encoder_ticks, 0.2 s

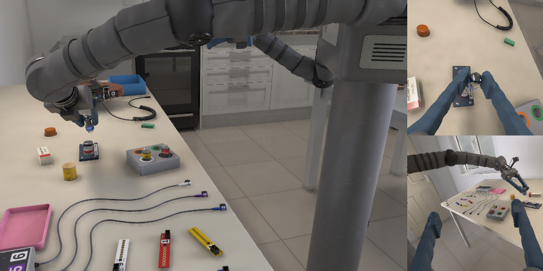R joints -11 34 28 124 -87 97 -78, 366 -245 283, 25 97 -7, 96 -26 -13, 124. L joints 86 20 -124 40 -23 67 -108, 718 89 110, 10 -78 -62, -97 -21 11, 20. Camera 297 943 420, 12 -92 -36, -99 -13 1
1923,2441,2372,3461,1055,3147,1159,124,3026,2273,638,2509,1783,2811,816,20

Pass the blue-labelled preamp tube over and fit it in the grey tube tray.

1980,2474,2306,3436,1045,3150,1170,120,3000,2319,687,2545,1855,2847,879,0
